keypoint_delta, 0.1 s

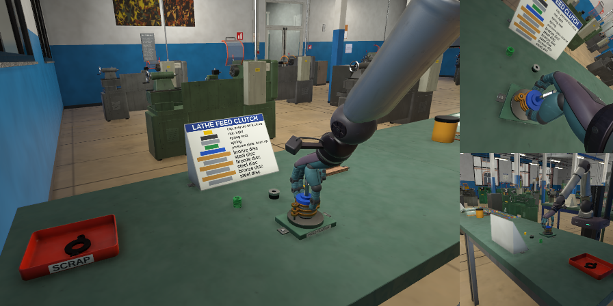R 170 327 608, 0 100 1, -27 -1 96, 45, tips 16 16 124, 24 76 125, 6 76 125, -10 43 56, -22 42 51. Base. Camera 395, -1 32 95, 100 3 0

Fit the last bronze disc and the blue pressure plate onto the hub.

R500503500496499514504499485t500510499i499494500m500494499r500500500l500500500 B500500500
